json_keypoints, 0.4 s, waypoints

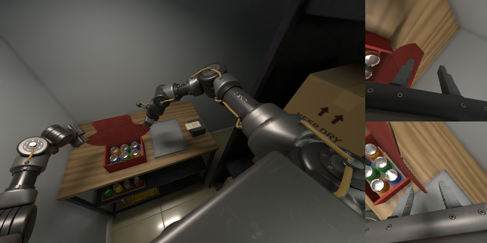R 711 -135 240, 53 22 -82, 72 -64 29, 52. L 785 214 238, 64 -8 -77, 76 24 61, 52. Base. Head -31 46. Camera 119 -41 812, 60 -36 -72, -51 -86 0
{"right": {"points": [647.9, -162.5, 338.1, 685.4, -112.6, 229.5, 737.0, -158.4, 250.2]}, "left": {"points": [708.1, 223.3, 330.0, 811.7, 222.6, 259.6, 757.5, 205.3, 216.3]}, "base": [0.0, 0.0, 0.000], "head": [-0.540, 0.804]}

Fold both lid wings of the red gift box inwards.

{"right": {"points": [649.4, -155.4, 289.2, 688.7, -106.5, 180.8, 738.4, -154.6, 201.0]}, "left": {"points": [712.8, 225.1, 280.9, 816.5, 225.5, 210.8, 763.0, 205.2, 167.9]}, "head": [-0.538, 0.804]}
